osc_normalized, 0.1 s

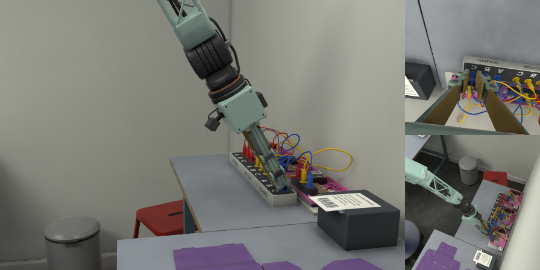R 913 268 66, 50 0 -86, 0 100 0, 20. Base. Camera 550 -659 385, 19 96 -21, 98 -19 0

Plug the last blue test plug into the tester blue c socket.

[-0.042, -0.003, 0.061, 0.003, 0.013, 0.001, 0.77, 0.000, 0.000, 0.000]
